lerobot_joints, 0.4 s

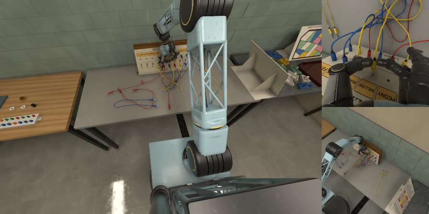R joints -1 38 7 86 -27 56 -76, 829 -11 164, 9 -30 -95, -12 94 -31, 7, tips 0 -18 157, 30 94 176, 0 12 160, -30 94 176. Torso joints 494. Base. Camera 8 193 781, 52 -8 -85, -14 -99 0
{"j1.pos": -1.1, "j2.pos": 38.4, "j3.pos": 6.6, "j4.pos": 85.9, "j5.pos": -26.9, "j6.pos": 55.8, "j7.pos": -76.1, "grip.pos": 4, "thumb_x.pos": 0.0, "thumb_y.pos": -18.3, "thumb_z.pos": 157.2, "index_x.pos": 30.3, "index_y.pos": 94.2, "index_z.pos": 176.3, "middle_x.pos": 0.0, "middle_y.pos": 11.7, "middle_z.pos": 159.8, "ring_x.pos": -30.3, "ring_y.pos": 94.0, "ring_z.pos": 176.0, "t1.pos": 494.4, "forward.pos": 0.0, "left.pos": 0.0, "turn_left.pos": 0.0}

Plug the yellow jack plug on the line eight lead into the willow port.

{"j1.pos": -1.1, "j2.pos": 39.5, "j3.pos": 6.7, "j4.pos": 83.7, "j5.pos": -26.8, "j6.pos": 56.7, "j7.pos": -76.5, "grip.pos": 0, "thumb_x.pos": 0.0, "thumb_y.pos": -7.1, "thumb_z.pos": 151.0, "index_x.pos": 30.3, "index_y.pos": 94.1, "index_z.pos": 176.3, "middle_x.pos": 0.0, "middle_y.pos": -8.0, "middle_z.pos": 147.9, "ring_x.pos": -30.3, "ring_y.pos": 94.0, "ring_z.pos": 175.9, "t1.pos": 494.4, "forward.pos": 0.1, "left.pos": 0.0, "turn_left.pos": 0.0}
